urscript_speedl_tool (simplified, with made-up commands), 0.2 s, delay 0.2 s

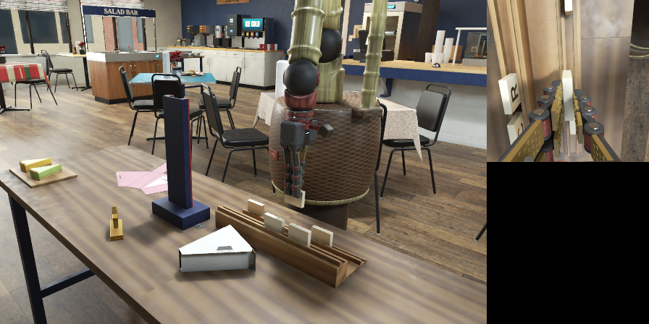R 138 373 895, 0 100 -1, 69 0 72, 11. Base. Camera 511, 0 32 95, 100 -1 0

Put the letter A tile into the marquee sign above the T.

speedl(in_tool([0.122, -0.059, -0.194, 0.00, 0.00, 0.00]), a=5)
rq_move(255)
set_base([0.000, 0.000, 0.00])
